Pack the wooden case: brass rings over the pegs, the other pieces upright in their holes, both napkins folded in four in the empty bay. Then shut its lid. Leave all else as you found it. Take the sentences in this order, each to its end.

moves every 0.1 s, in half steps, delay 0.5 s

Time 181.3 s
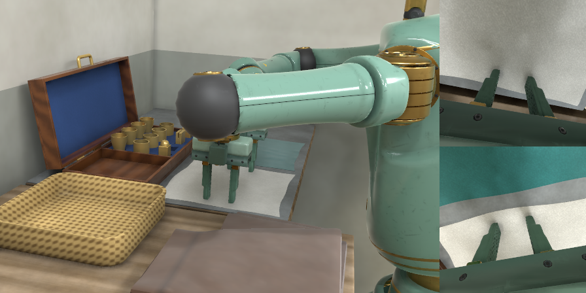C517 R517603538500600500597500476041e558547598 L505603488499600500597501476041e499539417

hold
hold
R502506499500500500496 L500504500502500499496
L500502500
R502504499
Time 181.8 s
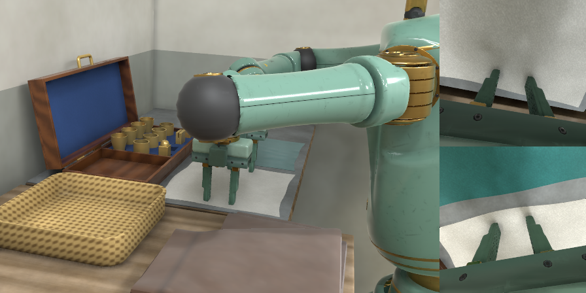C517 R517603538500600500597500476041e558547598 L505604488500600500597500476041e499540417

hold
R502504499498500499495 L500504500500500500495
hold
R500506500500500500495 L500504500500500500495
hold
R502504499500500500495 L502502499500500500495
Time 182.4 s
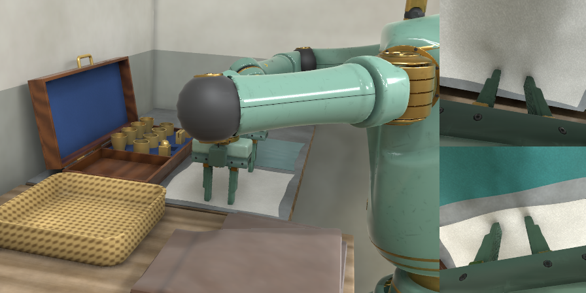C517 R517603538500600501597500476037e558547598 L505604488500600500597500476037e499540417

hold
R500506500499500498495 L500504500500500500495
hold
R500504500500500500495 L500504500500500500495
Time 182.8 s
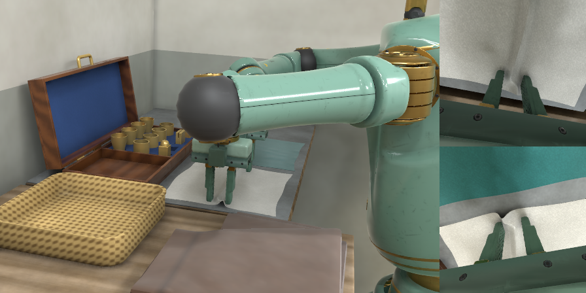C517 R517603538500600500597501476028e558548598 L505604488500600500597500476028e499540417

hold
R502506499500500500496 L501502498500500500496
hold
L500504500500500500497
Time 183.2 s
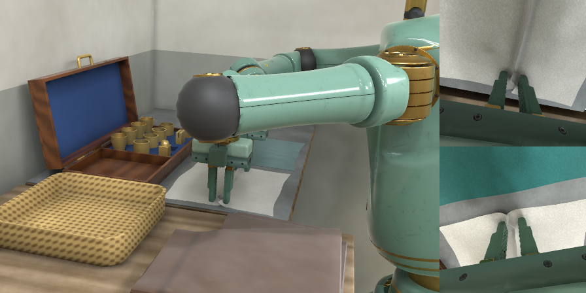C517 R517603538500600500597500476018e558548598 L505604488500600500597500476018e499540417

L500504500500502500495
R501504502 L500504500500502500505
L499504498500500500500
R500506500
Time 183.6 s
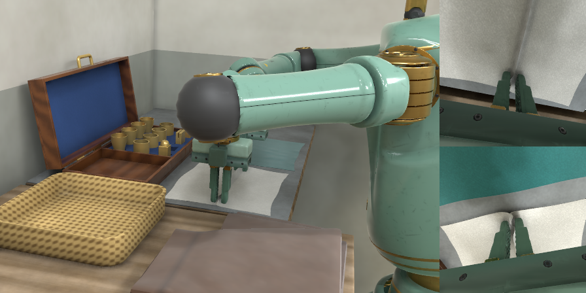C517 R517603538500600500597500476010e558547598 L505604488500600500597500476010e499540417

hold
R500506500500500500497 L501504498500500500497
hold
R501504502
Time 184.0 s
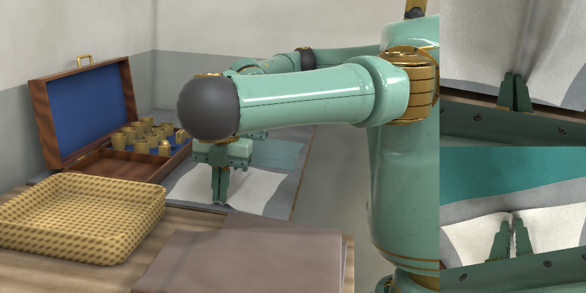C517 R517603538500600500597500476009e558547598 L505604489500600500597500475009e499540417

R501504502500500500504 L500504500500500500504
R501506502500500500495 L500504500500500500495
hold
hold
